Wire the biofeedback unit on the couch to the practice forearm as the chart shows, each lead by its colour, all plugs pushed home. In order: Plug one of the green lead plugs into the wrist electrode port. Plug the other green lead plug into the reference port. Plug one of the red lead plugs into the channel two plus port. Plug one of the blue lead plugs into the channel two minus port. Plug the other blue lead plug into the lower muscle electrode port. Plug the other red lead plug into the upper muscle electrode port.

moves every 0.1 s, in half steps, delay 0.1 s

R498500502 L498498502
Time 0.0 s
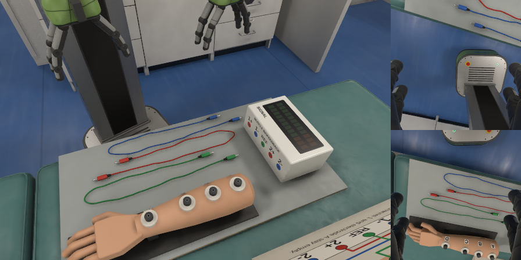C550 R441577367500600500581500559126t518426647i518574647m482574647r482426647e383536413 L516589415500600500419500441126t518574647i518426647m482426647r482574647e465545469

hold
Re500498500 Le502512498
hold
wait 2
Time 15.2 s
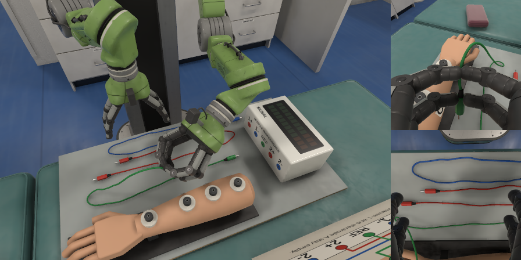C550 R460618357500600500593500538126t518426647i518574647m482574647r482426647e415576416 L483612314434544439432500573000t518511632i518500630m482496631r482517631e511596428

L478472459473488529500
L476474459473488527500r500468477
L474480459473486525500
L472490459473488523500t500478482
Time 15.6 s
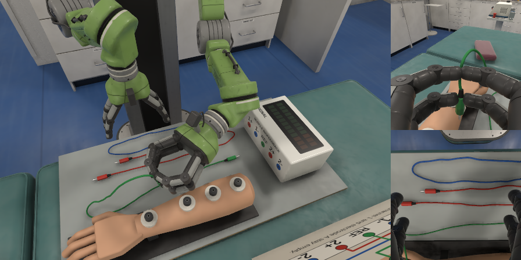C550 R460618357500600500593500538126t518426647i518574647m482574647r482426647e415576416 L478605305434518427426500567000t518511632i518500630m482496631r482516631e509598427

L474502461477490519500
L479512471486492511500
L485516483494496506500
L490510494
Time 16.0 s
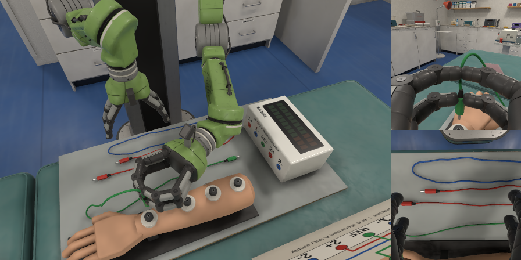C550 R460618357500600500593500538126t518426647i518574647m482574647r482426647e415576416 L474606297438501422422500562000t518511632i518500630m482496631r482516630e508598422

hold
hold
hold
hold
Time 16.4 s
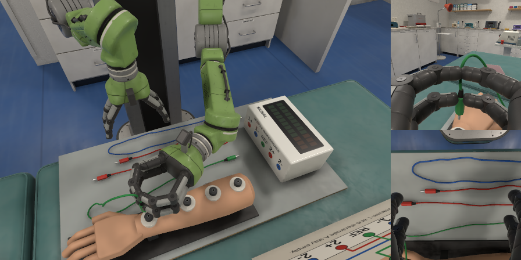C550 R460618358500600500593500538126t518426647i518574647m482574647r482426647e415576417 L473607296438500422422500562000t518511632i518500630m482496631r482516631e508598422

hold
L502514504498500502500
L506526506498500504500
L506526506
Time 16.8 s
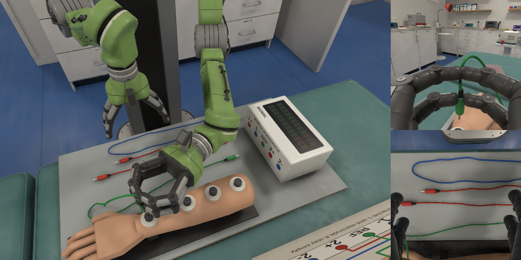C550 R460618357500600500593500538126t518426647i518574647m482574647r482426647e415576416 L473609297438499422422499562000t518511632i518500630m482496631r482516631e508598422

L502516504
L500512502
L500508502
L500506502
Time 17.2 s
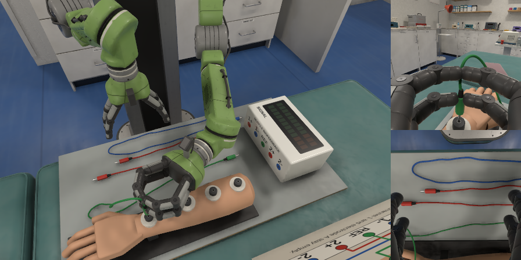C550 R460618357500600500593500538126t518426647i518574647m482574647r482426647e415576416 L474612297438498422422499562000t518511632i518500630m482496631r482516631e508598422

L500506502
L500506502
L500508502
hold
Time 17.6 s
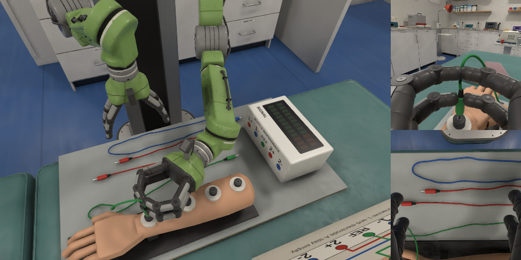C550 R460618358500600500593500538126t518426647i518574647m482574647r482426647e415576416 L474614297438498422422499562000t518511632i518500630m482496631r482516631e508598421

hold
hold
L500510502
L500514502
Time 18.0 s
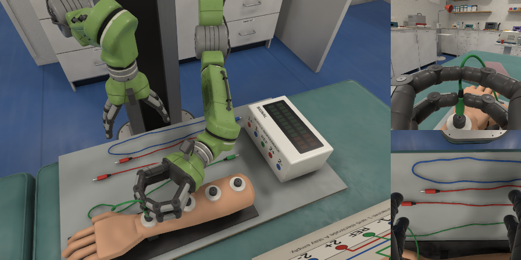C550 R460618358500600500593500538126t518426647i518574647m482574647r482426647e415576416 L474614297438498422422499562000t518511632i518500630m482496631r482516631e508598421

L500520502
L500522502
L500524504
L500526504
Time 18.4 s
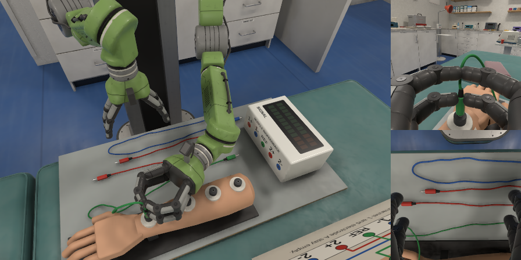C550 R460617358500600500593500538126t518426647i518574647m482574647r482426647e415576416 L474616297438498422422499562000t518511632i518500630m482496631r482517631e508598420

hold
hold
L500508502
L500502502
